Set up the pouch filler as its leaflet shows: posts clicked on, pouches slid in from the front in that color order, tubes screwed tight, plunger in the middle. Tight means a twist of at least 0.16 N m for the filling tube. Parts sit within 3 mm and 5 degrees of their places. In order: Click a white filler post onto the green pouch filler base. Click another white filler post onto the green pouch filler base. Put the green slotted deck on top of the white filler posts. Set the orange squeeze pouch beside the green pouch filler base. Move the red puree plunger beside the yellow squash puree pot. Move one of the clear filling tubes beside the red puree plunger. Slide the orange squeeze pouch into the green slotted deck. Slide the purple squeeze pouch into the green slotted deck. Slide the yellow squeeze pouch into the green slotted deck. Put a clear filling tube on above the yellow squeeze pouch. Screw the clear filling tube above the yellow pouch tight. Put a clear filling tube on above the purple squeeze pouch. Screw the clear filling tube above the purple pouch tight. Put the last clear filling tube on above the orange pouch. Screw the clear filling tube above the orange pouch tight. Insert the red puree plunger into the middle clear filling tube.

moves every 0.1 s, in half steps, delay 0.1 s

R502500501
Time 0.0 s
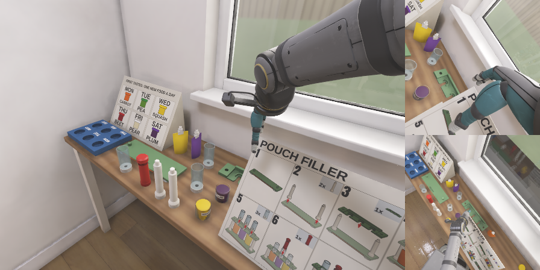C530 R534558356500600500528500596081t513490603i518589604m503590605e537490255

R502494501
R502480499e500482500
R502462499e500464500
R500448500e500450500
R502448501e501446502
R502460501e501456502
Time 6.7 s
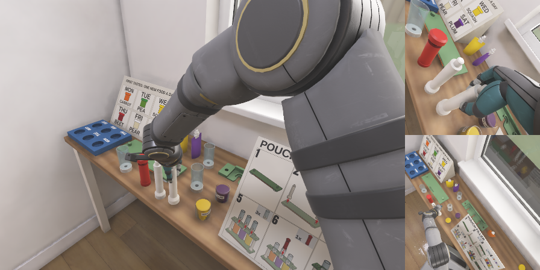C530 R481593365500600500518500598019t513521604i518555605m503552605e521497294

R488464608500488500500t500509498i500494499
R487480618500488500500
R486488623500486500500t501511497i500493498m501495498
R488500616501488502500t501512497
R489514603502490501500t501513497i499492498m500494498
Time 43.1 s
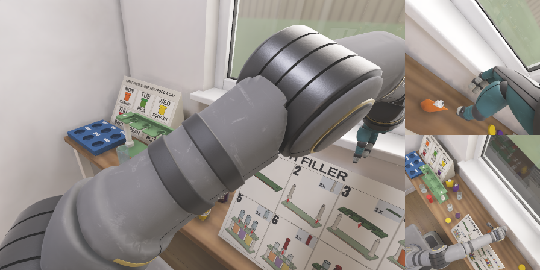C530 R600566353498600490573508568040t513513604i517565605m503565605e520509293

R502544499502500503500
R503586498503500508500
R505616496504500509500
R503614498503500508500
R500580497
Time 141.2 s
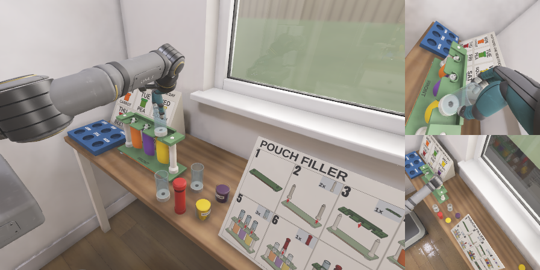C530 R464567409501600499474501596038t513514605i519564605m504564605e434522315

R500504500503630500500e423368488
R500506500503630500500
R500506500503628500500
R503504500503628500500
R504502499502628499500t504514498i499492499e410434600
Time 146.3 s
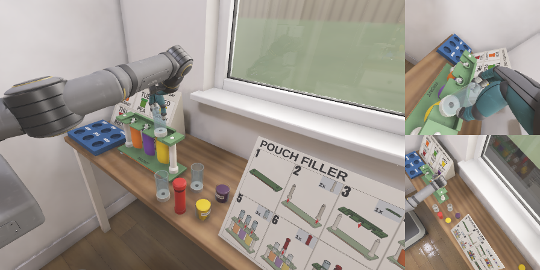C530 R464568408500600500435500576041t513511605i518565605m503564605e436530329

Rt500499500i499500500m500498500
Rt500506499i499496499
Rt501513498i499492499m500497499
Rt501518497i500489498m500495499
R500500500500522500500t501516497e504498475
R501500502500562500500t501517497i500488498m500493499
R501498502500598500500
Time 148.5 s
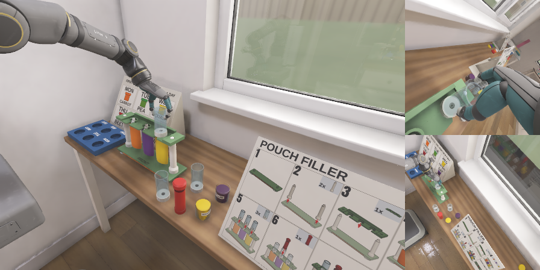C530 R465568409499600501584501446038t511512604i519562605m504563605e411502351

R500500497497608500500
R499500498497570500500t508519497
Rt511519497m499493498
R499500498
Rt513519497i498492498
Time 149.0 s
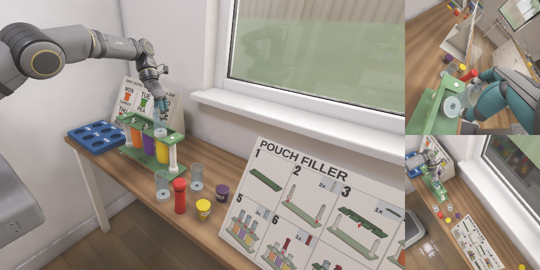C530 R466568409500600500550500413037t507513604i519560605m504564605e412514361

hold
Rt511514498i499494498m499494498
Rt503505500i500498500m500498500
Rt499499500i501500500m500501500
Rt499499500i500501500m500501500
Rt500498500i500502500m500502500
Rt501498500i500503500m500502500
Rt502495500i500507500m500505500
Rt504492500i499512500m500509500
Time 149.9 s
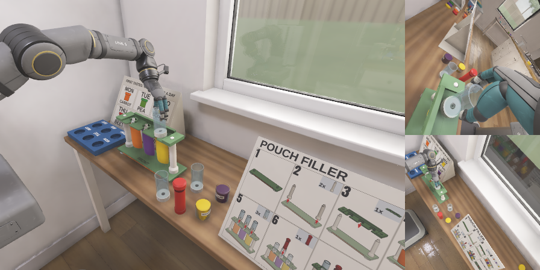C530 R465568408500600500549500413043t507510604i519564605m504567606e412514362

Rt504494500m500507500
Rt504497500i499505500
hold
hold
Rt501500500
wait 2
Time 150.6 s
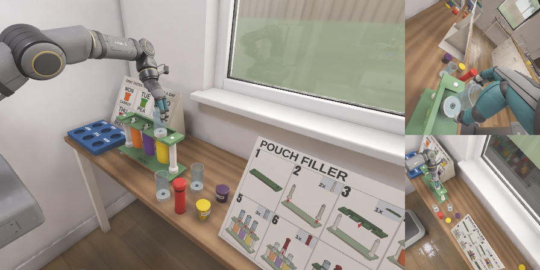C530 R465568408500600500549500413058t512504604i518574605m504575606e412514362

R502462499500498500500
R503426498500492500500
R510408493500470500500e491456472
R521416482500446500500e492434443
R545448464500426500500
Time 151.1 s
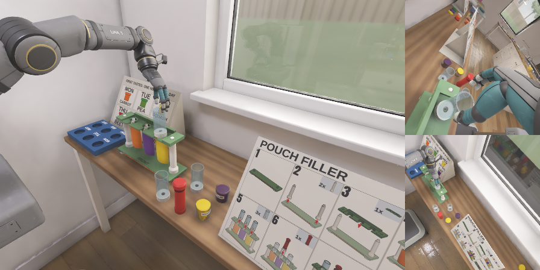C530 R467556408500600500561500421058t512504604i518574605m504575606e411508358

R563482448500414500500
R579512436500410500500
R588530427500408500500
R589540426502408499500
R589548426502408499500e514482409
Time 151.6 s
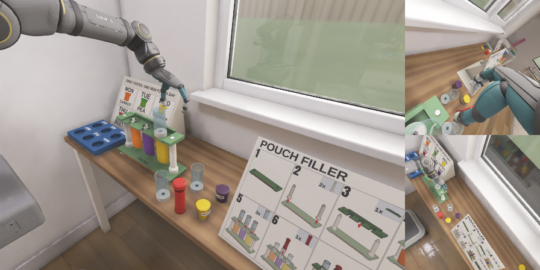C530 R482558395500600499596500472058t512504604i518574605m504575606e411495338

R582556433502408499500e528500414
R576566441502410499500e542518416
R561578452502410499500
R547590462503408500500
R530604477503408500500
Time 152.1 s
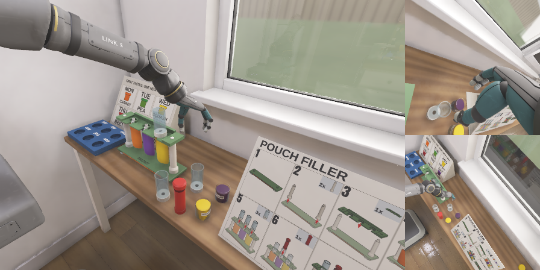C530 R496572383500600499593501537058t512504604i518574605m504575606e419499321

R518616487503410500500
R511618494503424498500
R505612496503440498500
R503578500502462499500
R500542500
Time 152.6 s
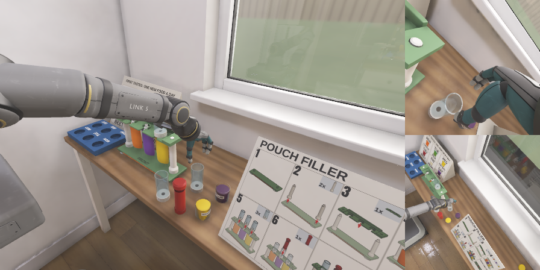C530 R499594382500600500563500578058t512504604i518574605m504575606e432520309

hold
R500504500
hold
hold
R498526501e506518498
R498552501501500502500
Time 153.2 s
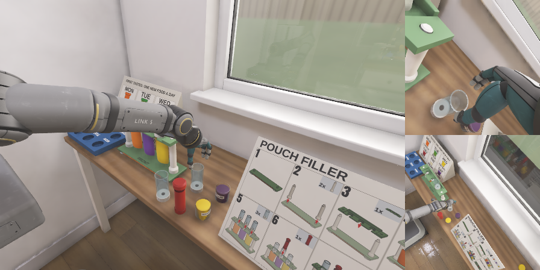C530 R499596382500600500560500580058t512504604i518574605m504575606e433522308

R497566500
R498560501
R498538501
hold
R500506500
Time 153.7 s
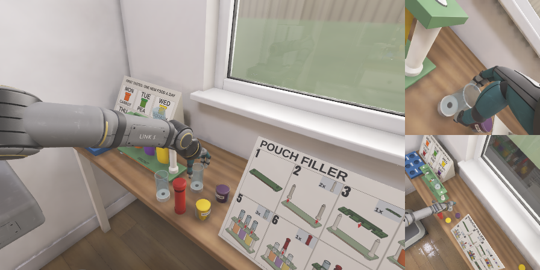C530 R498607382499600500560500580058t512504604i518574605m504575606e435528309

hold
hold
hold
Rt500506501i500496500m500495500
R500498500
Rt500505500i500496500m500495500
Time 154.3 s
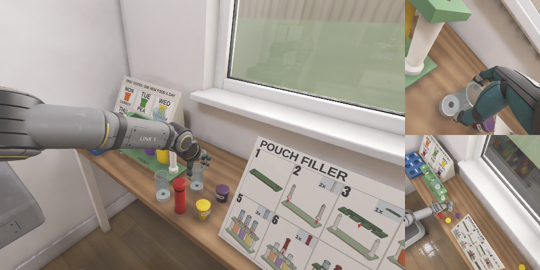C530 R498608382500600500560500580054t513506605i518572605m504572606e435528309

Ri500495500m500495500
Rt500502500i500495500m500494500
Rt500504500i500495500m500494500
Rt500504500i500495500m500494500
Rt500504500i500495500m500494500
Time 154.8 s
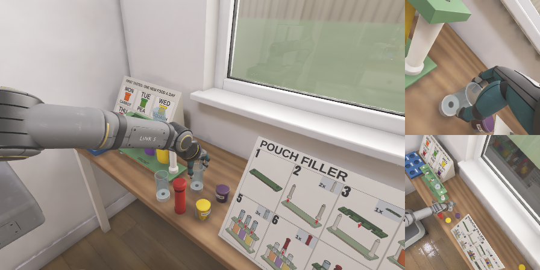C530 R498607382500600500560500580041t513511605i518565606m504564606e435528309

Rt500501500i500499500m500499500
Rt500506499i500497499m500498499
Rt501512498i499494499m500497498
Rt501515497i499492498m500495498
R500476500500496500500t501514498
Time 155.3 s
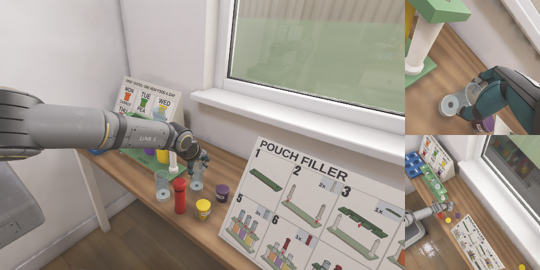C530 R498608382500600500560500580038t513513604i518564605m504563605e435528309

R500436500500490500500t500514498i500490499m500493499
R500398500500482500500i500490499
R500374500500472500500
R500362500500466500500
R500358500500462500500e495490494
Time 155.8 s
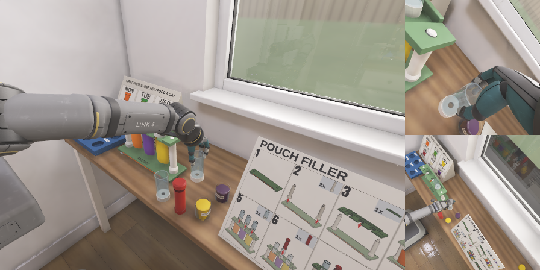C530 R499588382500600500549500587038t512512604i518563605m504562606e433524305

R497358502500460500500e498490507
R492358506500460500500e500488520
R479362516500458500500
R463368528501456502500
R446380541501456502500
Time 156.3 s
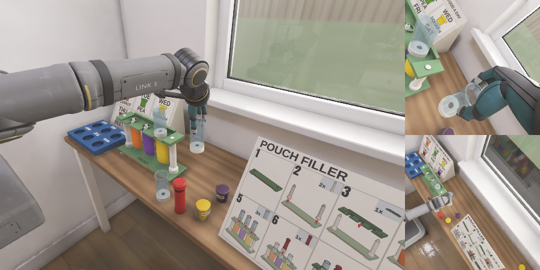C530 R496560384500600500522500598038t512512604i518563605m504562606e432521309

R430394553500456500500
R415410564498456501500
R406422571498458501500
R402430576500460500500
R399436576500460500500e490482547
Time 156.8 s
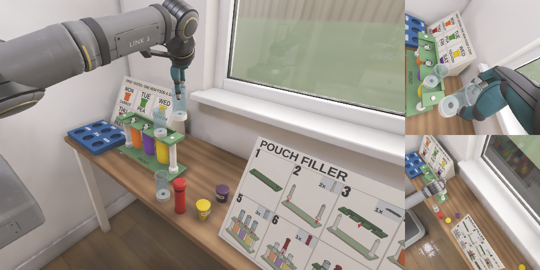C530 R479541396500600500491500600038t512512604i518563605m504562606e430514318

R399438576500460500500e491486554
R398440577501460502500
R396450578501458502500
R394468579501452502500
R407508570500446500500
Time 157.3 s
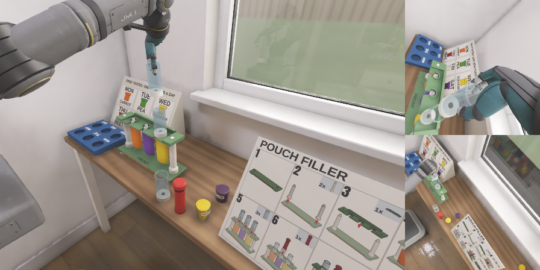C530 R458529413500600500462500592038t512512604i518563605m504562606e427512331

R428558554500444500500
R455600534500446500500
R478626517500452500500e528562514
R492632506500460500500
R498630501500468500500
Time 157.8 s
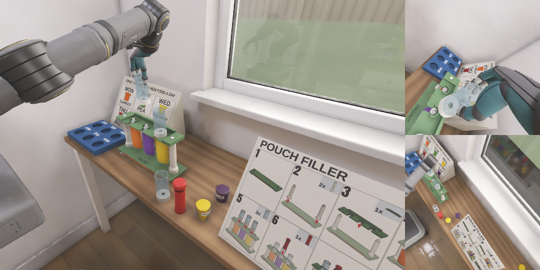C530 R448548420500600500431500572038t512512604i518563605m504562606e431521338

R500604500500476500500
R499566498
hold
hold
hold
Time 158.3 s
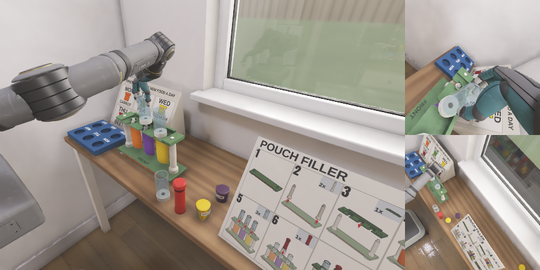C530 R448562420500600500424500565038t512512604i518563605m504562606e433527338

hold
R501506502
R500514503
R500520503
R500520503
R500520500
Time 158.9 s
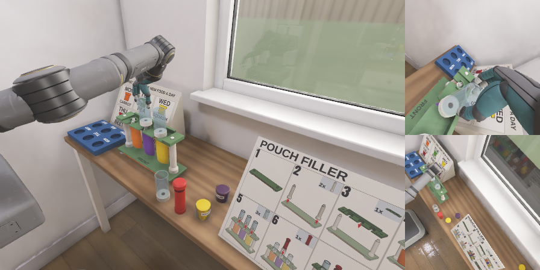C530 R448565420500600500424500565038t512512604i518563605m504562606e433528338

R500518500
R500514500
hold
hold
R501502502500540500500
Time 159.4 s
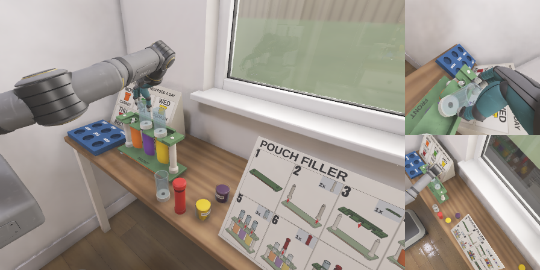C530 R448567420500600500424500565038t512512604i518563605m504562606e434529337

R501502502500582500500e506466418
R501502502500614500500
R501502502501626502500
R501502502501628502500
R500504500503630500500
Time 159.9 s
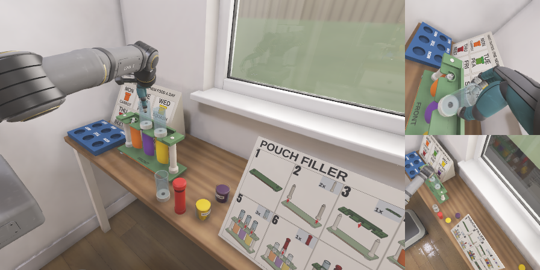C530 R448567421500600499485501599038t511512604i518562605m504562606e431515322

R500504500503630500500e388358524
R502506499503628500500
R503504500503628500500t504515498i499492498m500495498
R504500499502630499500
R506498498502630499500e426474581
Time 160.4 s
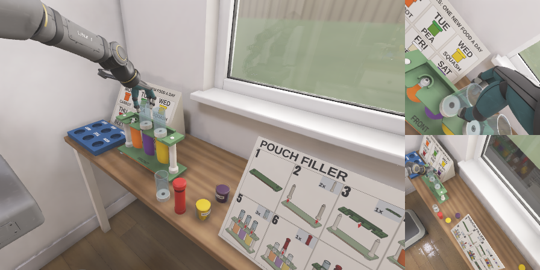C530 R448568421499600499570502572038t511512604i517562605m503562605e407491333

R506498498502632496500
R504500499501632494500
R504500499499630496500
R502500499498630497500
R500500497499630498500e518572594
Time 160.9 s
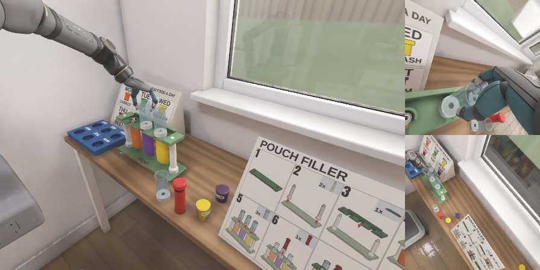C530 R449568421499600501599501487038t513512604i517562605m503562605e403495349

R500502497497630500500
R499502496497624500500
R496502495497588500500
R496502495497548500500
hold
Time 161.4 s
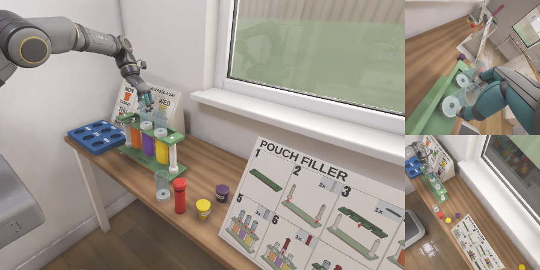C530 R449568420500600501565500424038t513512604i517562605m503562605e405510364

hold
hold
hold
R500500500500498500500t501508500i500496500m500498500
R501500502500492500500t500499500i500499500m500499500
R501500502500482500500i500501500m500501500
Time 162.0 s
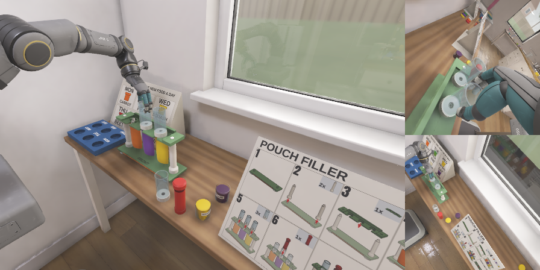C530 R449568420500600500564500423039t513511605i517563605m503562605e405510365

R501500502500468500500t500498500i500501500m500502500
R501500502500436500500t500498500i500502500m500503500
R501500502500402500500t500497500i500503500m500503500e494426429
R500498503500376500500t500495500i500507500m500508500
R497498502500364500500t500497500
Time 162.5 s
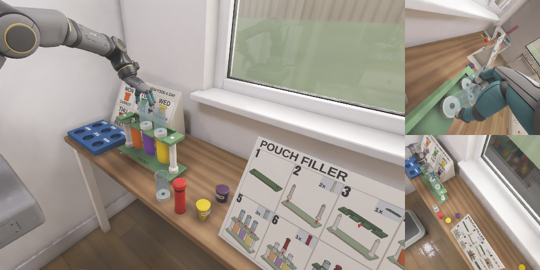C530 R449568421500600500593500463048t513507605i517568605m503567605e404500355

R494498502500362500500t500499500
R494500499500360500500
R496500498500360500500e506470411
R496500498501360502500
R499500498503362500500e578526407
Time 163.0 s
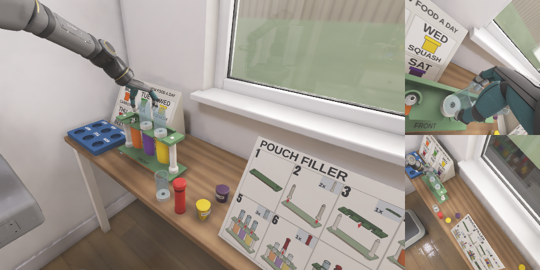C530 R448569421499600498581502558053t513506605i517572605m503572605e403490336

R500496500503362500500
R504492499506362501500
R506488498506362501500
R508488497507360502500
R506492495505360504500
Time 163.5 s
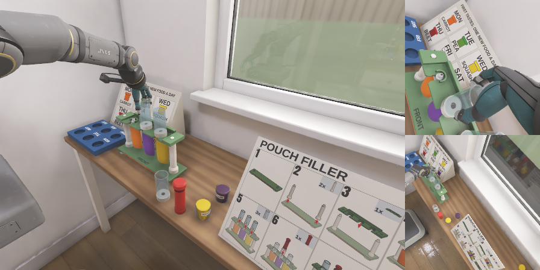C530 R447568421501600498496502600053t513506605i517572605m503572605e428510321

R505498494502360503500
R504502495501366504500e522600603
R499504496501404504500
R498506497499446506500
hold
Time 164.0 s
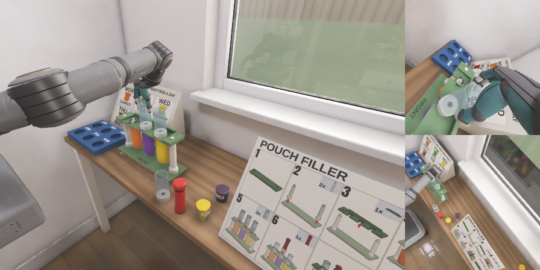C530 R448568420500600501425500567053t513506605i517572605m503572605e434529335

hold
hold
hold
Rt500505500i500495500m500495500
R502498499
Rt500505500i500495500m500495500
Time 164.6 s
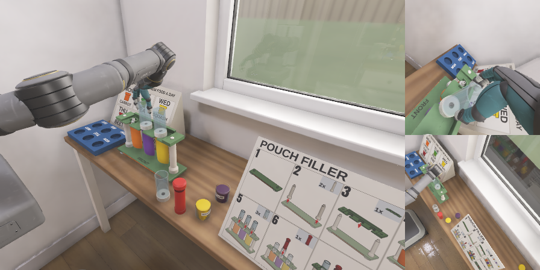C530 R448568420499600500424499565049t513508605i517569605m503569605e434529337

Rt500504500i500495500m500495500
Rt500504500i500495500m500495500
Rt500504500i500495500m500495500
Rt500503500i500498500m500499500
Rt500509499i500495499m500498499
Rt501516497i500491498m500496498
Rt501517497i500490498m500495498
R500500500500522500500t501517497i500489498m501493499
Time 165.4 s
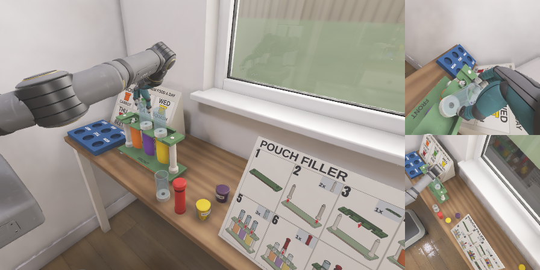C530 R448568420499600500424500565038t513513605i518563605m503564605e434529337

R500500503499562498500
R500500503500598500500i499489498
R498500501500618500500e482422406
R500500500503626500500
R500500500503628500500
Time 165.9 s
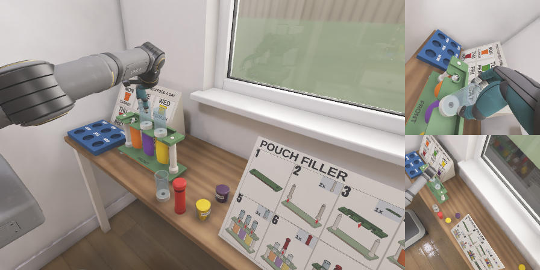C530 R448568421500600499467501595037t513513605i518563605m504564606e432517322

R498502501503630500500
R500504500500630500500
R501504502500630500500e362384579
R506500501502630499500
R506498501503630498500t504517497m500493498
